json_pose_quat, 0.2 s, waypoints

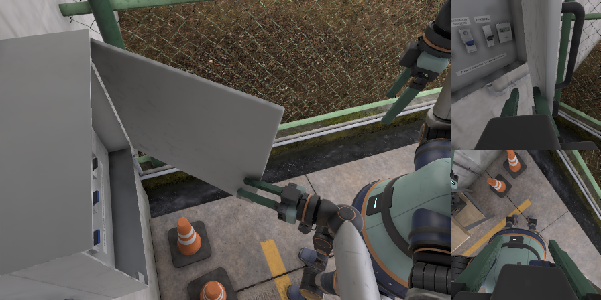R 282 -37 1434, 0 0 -100, 0 -100 0, 80. L 503 212 1257, 96 -3 -29, -3 -100 -1, 23. Camera 442 487 1808, 23 -52 -82, -89 -46 4
{"right": {"position": [0.282, -0.037, 1.434], "rotation": [0.000, -1.000, 0.001, 0.000], "gripper": 0.080}, "left": {"position": [0.503, 0.212, 1.257], "rotation": [0.006, 0.804, -0.014, 0.594], "gripper": 0.023}}

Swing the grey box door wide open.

{"right": {"rotation": [0.001, -1.000, 0.001, 0.000]}, "left": {"position": [0.503, 0.158, 1.252], "rotation": [0.023, 0.804, -0.037, 0.594], "gripper": 0.024}}
